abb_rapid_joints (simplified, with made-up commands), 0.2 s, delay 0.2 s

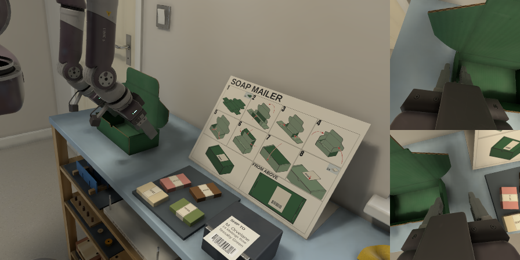R joints -12 30 54 101 14 -42 0, 442 -143 103, 60 -4 -80, -4 -100 2, 64. L joints -15 49 41 97 13 -47 1, 478 117 61, 65 0 -76, -2 -100 -1, 26. Torso joints 812. Base. Camera 0 -763 479, 66 62 -43, 72 -69 11
T_ROB_R: MoveAbsJ [-12.4,30.2,53.7,101.4,14.4,-42.4,0.5], v10, fine, tool0;
T_ROB_R: g_MoveTo 64.0;
T_ROB_L: MoveAbsJ [-15.0,48.7,41.0,97.3,13.2,-47.4,1.4], v10, fine, tool0;
T_ROB_L: g_MoveTo 26.2;
Set_torso [811.8];
Set_base [0.0,0.0,0.0];

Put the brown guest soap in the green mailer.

T_ROB_R: MoveAbsJ [7.1,30.1,45.9,98.8,5.5,-17.3,-4.4], v400, fine, tool0;
T_ROB_R: g_MoveTo 65.7;
T_ROB_L: MoveAbsJ [-9.5,38.5,33.2,104.4,12.0,-21.4,-3.8], v300, fine, tool0;
Set_torso [814.2];
Set_base [0.0,0.1,0.0];
